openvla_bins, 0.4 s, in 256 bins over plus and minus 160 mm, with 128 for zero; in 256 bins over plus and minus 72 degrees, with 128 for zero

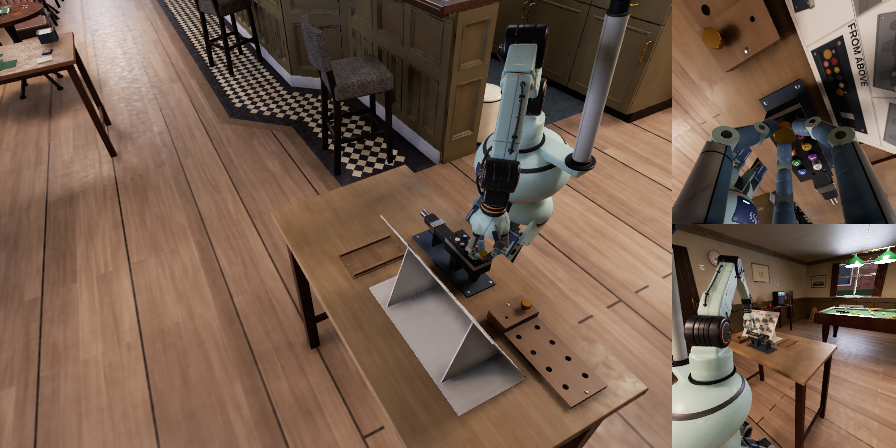R 389 76 1161, 7 74 67, -85 -31 43, 20, tips 0 -17 146, 16 10 146, -15 9 145. Base. Camera 1003, -8 -74 -67

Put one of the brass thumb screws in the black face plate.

129 128 128 134 186 180 9 128 128 128 128 128 128 128 128 128 128 128 128
